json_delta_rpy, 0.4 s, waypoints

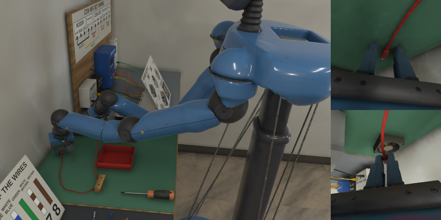R 646 -142 111, 51 -40 -77, 62 79 0, 11. L 741 -3 16, 21 -27 -94, 79 61 0, 34. Base. Camera 174 993 805, 10 -88 -46, -99 -14 6

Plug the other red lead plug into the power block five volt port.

{"right": {"position": {"x": 0.2, "y": 0.0, "z": -0.1}, "grip": 0.00}, "left": {"position": {"x": 0.2, "y": 0.0, "z": -0.4}, "rotation": {"roll": 0.1, "pitch": -0.1, "yaw": 0.0}, "grip": 0.00}, "base": {"forward": 0.0, "left": -0.1, "turn_left": 0.0}}
